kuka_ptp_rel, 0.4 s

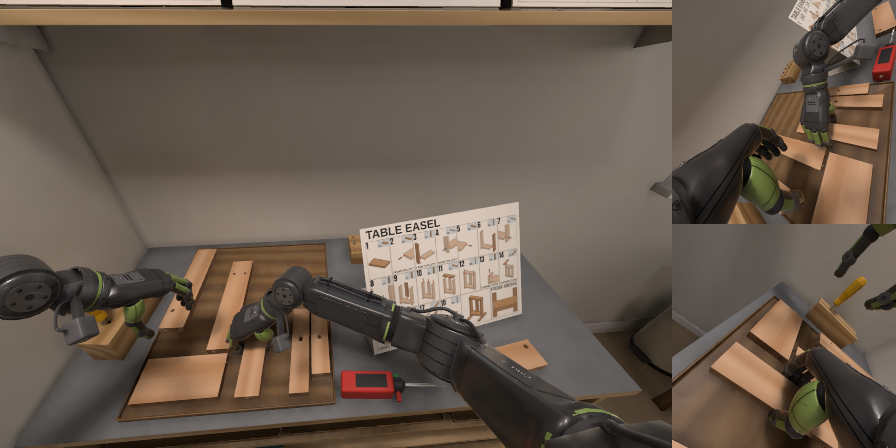R joints 49 9 -65 75 64 -59 -31, 464 97 20, 1 2 -100, 14 99 2, 43, tips 14 16 124, 19 74 125, 5 74 125, -12 74 122, -27 70 109. L joints 95 67 -105 111 91 -42 -6, 472 229 176, 3 0 -100, -66 75 -2, 60, tips 15 -10 125, 21 -84 125, 4 -84 125, -12 -85 122, -28 -87 109. Torso joints 455. Base. Head -13 38. Camera 108 -17 637, 77 -18 -61, -22 -98 0

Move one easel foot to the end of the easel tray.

R: PTP_REL {A1 -0.07, A2 -0.02, A3 -0.03, A4 -0.08, A5 -0.03, A6 0.09, A7 -0.06}
R: GRIP(48.4)
R: SET_thumb({thumb_x -1.7, thumb_y -55.9, thumb_z 23.0})
R: SET_index({index_x -1.2, index_y 33.0, index_z 9.6})
R: SET_middle({middle_x -1.2, middle_y 20.7, middle_z 6.2})
R: SET_ring({ring_x -1.0, ring_y 11.9, ring_z 2.0})
R: SET_little({little_x 0.4, little_y 4.2, little_z 0.0})
L: GRIP(59.8)
